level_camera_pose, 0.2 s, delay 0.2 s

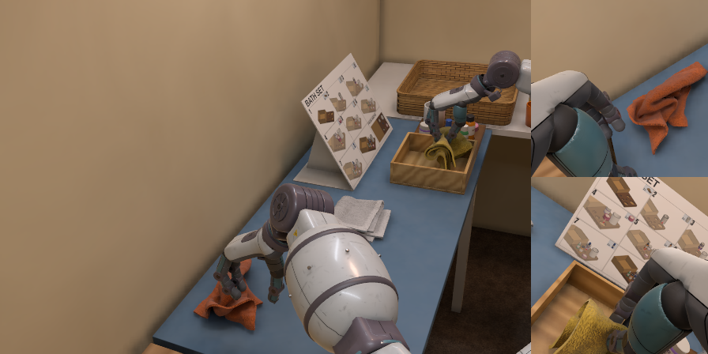R 447 775 1489, -11 99 5, -89 -12 43, 8, tips 20 37 154, 28 65 155, 6 65 155. L -80 753 854, 0 100 -1, 92 0 -40, 52, tips 21 -22 153, 30 -94 155, 6 -94 155. Camera 1693, -4 50 86, 100 8 0
R612694622489599505411488543008t500500500i500500500m500500500 L480688464500600499592500460052t500500500i500500500m500500500

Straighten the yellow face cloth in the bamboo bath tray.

R610699623493600504410492543000t504528491i502482492m500491496
